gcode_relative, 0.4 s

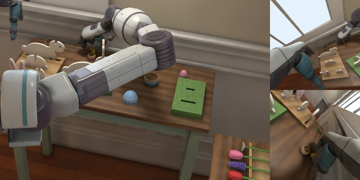R 806 -443 24, 25 -9 -96, 34 94 0, 10, tips 24 37 133, 26 80 135, 8 54 93. L 595 -129 283, 0 0 -100, -100 7 0, 119, tips 22 14 152, 30 -130 154, 6 -130 154. Base. Camera -880 -335 1170, 76 -15 -64, -14 -99 7

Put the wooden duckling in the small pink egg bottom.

T1 G91 G1 X0.0 Y0.0 Z-1.1 A0.0 B0.0 C0.0 S2.5
T1 M100 (thumb) 0.2 4.6 0.7
T1 M100 (index) 0.5 -5.6 0.0
